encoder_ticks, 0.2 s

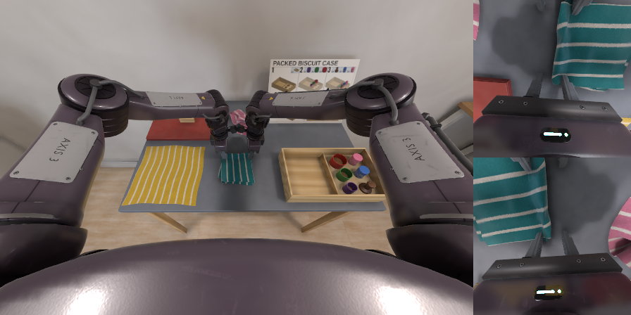R joints 93 10 -123 68 -57 16 61, 560 -62 17, 0 7 -100, 100 1 0, 38. L joints 93 10 -121 68 -58 15 62, 559 58 20, 0 -7 -100, -100 -1 0, 38. Torso joints 726. Base. Head 0 56. Camera 129 0 625, 55 0 -83, 0 -100 0
3107,2167,649,2825,1404,2231,2744,38,3102,2167,668,2827,1388,2217,2755,38,726,0,0,2048,2048,2686

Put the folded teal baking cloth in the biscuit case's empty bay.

3108,2168,649,2825,1404,2233,2743,32,3102,2166,668,2826,1388,2218,2755,32,726,0,0,2048,2048,2686
